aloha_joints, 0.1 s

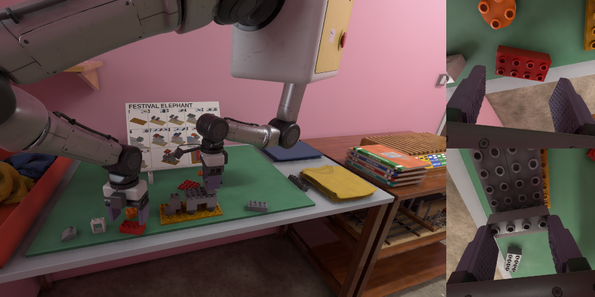R joints 2 2 -70 108 3 -108 19, 175 85 119, 0 0 -100, 78 -62 0, 56. L joints 50 59 -110 113 41 -54 12, 286 307 69, 0 0 -100, -89 -46 0, 72. Torso joints 520. Base. Camera -194 586 486, 51 -77 -38, -83 -56 4
[0.880, 1.038, -1.921, 1.980, 0.719, -0.947, 0.209, 0.76, 0.041, 0.030, -1.214, 1.892, 0.052, -1.877, 0.327, 0.60, 0.520, 0.000, 0.000, 0.000]

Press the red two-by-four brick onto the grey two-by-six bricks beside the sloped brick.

[0.879, 1.038, -1.921, 1.980, 0.719, -0.947, 0.209, 0.76, 0.041, 0.031, -1.214, 1.894, 0.052, -1.878, 0.326, 0.50, 0.520, 0.000, 0.000, 0.000]
